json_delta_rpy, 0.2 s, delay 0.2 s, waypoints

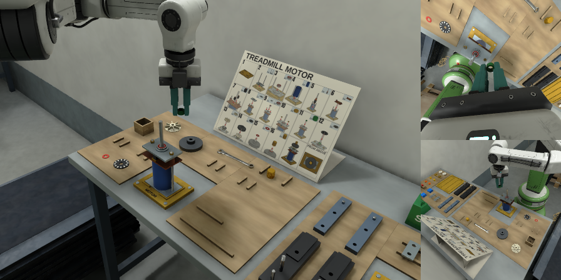R 653 -40 257, 1 0 -100, 71 -71 1, 17. Base. Camera 112 -620 686, 63 56 -55, 68 -73 3

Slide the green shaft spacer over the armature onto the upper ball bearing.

{"arm": {"position": {"x": -35.5, "y": 38.9, "z": 7.3}, "rotation": {"roll": 0.1, "pitch": 0.3, "yaw": 0.0}, "grip": 0.13}, "base": {"forward": 0.0, "left": 0.1, "turn_left": 0.0}}
